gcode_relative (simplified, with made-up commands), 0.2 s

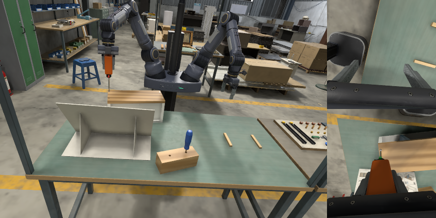R 450 -429 319, 20 2 -98, -18 98 -1, 42. L 407 330 201, 0 0 -100, 98 19 0, 104. Base. Camera 1527 -183 682, -87 8 -49, 3 99 11

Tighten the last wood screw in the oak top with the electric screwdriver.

T1 G91 G1 X-0.9 Y-0.1 Z-1.3 A0.0 B0.0 C0.0 S32.0
